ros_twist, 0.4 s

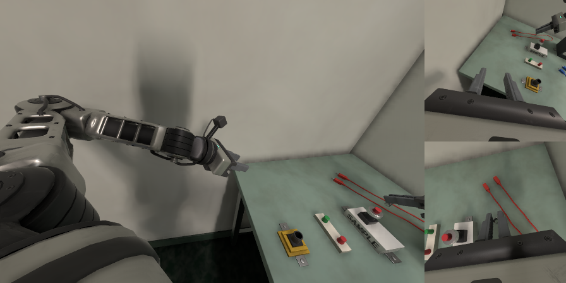R 647 -227 873, 43 52 -74, 77 -64 0, 12. L 413 183 961, 71 -41 -57, -50 -86 0, 40. Base. Camera 110 54 1263, 65 50 -58, 61 -79 0

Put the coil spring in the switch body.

right_twist: {linear: {x: -0.062, y: 0.112, z: 0.165}, angular: {x: 0.00, y: 0.00, z: -0.12}}
right_gripper: {position: 0.008}
left_twist: {linear: {x: 0.000, y: 0.000, z: 0.000}, angular: {x: 0.00, y: 0.00, z: 0.00}}
left_gripper: {position: 0.040}
cmd_vel: {linear: {x: 0.000, y: 0.000}, angular: {z: 0.000}}
